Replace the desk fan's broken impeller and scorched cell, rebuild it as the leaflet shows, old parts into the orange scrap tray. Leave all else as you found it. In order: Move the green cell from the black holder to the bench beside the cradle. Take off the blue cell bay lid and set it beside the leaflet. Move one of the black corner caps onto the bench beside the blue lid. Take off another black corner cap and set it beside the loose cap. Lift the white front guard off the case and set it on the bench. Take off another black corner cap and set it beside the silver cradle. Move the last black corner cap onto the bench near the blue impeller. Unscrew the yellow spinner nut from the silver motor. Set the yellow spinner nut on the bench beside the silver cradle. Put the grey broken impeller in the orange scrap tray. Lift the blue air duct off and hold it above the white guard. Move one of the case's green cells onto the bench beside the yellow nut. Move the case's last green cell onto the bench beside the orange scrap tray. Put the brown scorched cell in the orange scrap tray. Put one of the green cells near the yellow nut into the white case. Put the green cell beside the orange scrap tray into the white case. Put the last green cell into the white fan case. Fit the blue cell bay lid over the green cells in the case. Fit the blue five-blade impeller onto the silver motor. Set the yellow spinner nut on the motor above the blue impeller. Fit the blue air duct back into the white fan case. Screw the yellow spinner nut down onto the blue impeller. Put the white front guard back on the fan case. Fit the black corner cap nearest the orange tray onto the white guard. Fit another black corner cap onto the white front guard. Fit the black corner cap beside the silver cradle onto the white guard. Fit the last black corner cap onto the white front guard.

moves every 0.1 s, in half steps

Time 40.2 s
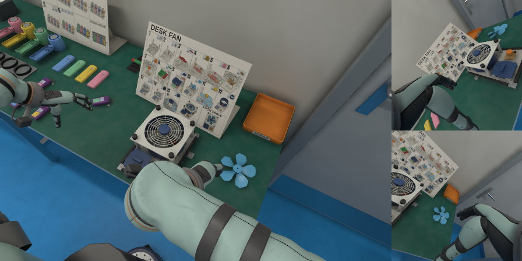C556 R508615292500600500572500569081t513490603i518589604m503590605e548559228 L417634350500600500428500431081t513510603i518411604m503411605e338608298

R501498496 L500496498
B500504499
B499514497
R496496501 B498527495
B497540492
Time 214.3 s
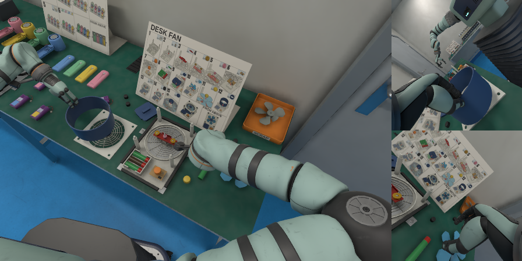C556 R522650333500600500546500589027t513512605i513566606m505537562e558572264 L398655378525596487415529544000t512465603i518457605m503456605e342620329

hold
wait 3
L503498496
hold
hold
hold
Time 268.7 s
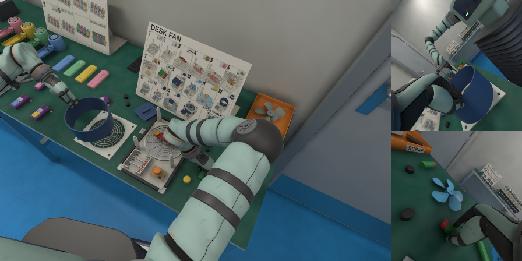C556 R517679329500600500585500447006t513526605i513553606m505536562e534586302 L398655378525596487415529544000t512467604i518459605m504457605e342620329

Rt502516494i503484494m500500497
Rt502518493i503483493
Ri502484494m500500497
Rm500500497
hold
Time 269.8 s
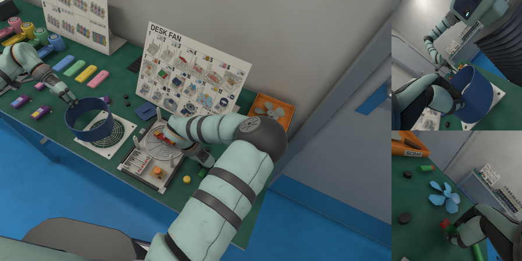C556 R517675329500600500585500447005t513527604i513552605m506536555e534582301 L398655378525596487415529544000t512467604i518459605m504457605e342620329

R458436500500532500500m500501499
R443426504500542500500
R430428506498550500500
R421438505498554500500
R419454504500558502500
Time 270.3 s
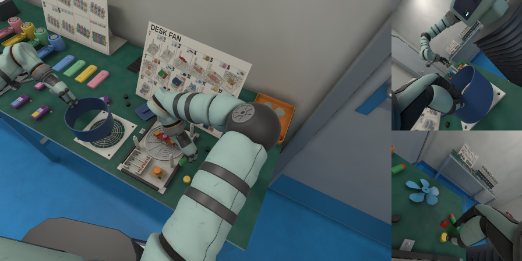C556 R503658330501600500560500420005t513527604i513552605m506537553e528576304 L398655378525596487415529544000t512467604i518459605m504457605e342620329

R419472504500562502500
R418490506500564502500
R418502506500564502500
R417518504500564502500 Lt508463476i496533474m501518487
R415536504500562502500
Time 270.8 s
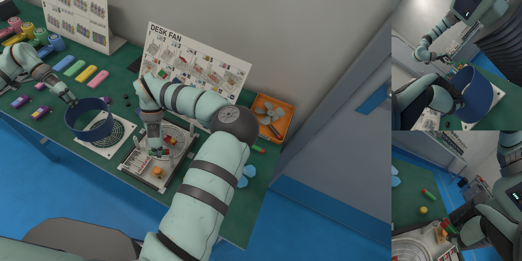C556 R477655333501600500500500400005t513527604i513552605m506537553e523586309 L398655378525596487415529544000t513467604i518459605m504457605e342620329

R419548504500560502500
R425556503502556502500
R439554501502546502500
R460540500502532502500
R478522499502518502500t501516495i503483494m500501499
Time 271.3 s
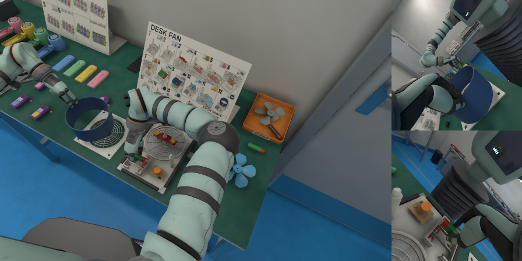C556 R459668334501600500456500410005t513527604i513552605m506537553e519603311 L398655378525596487415529544000t513467604i518459605m503457605e342620329

hold
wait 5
R501498496
hold
hold
hold
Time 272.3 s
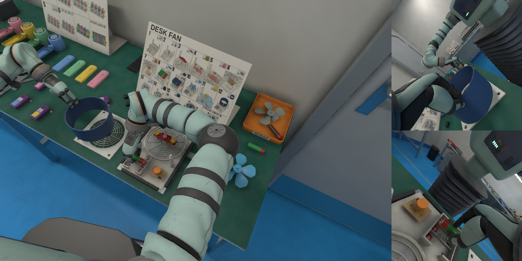C556 R458669334500600500453500412006t513527605i513552605m506538553e519604311 L398655378526596487415529544000t513467604i518459605m503457605e342620329

R505502497508502513500
R505506495514504528500
R507506493515506535500
R507506493516506533500
R505508497511502520500
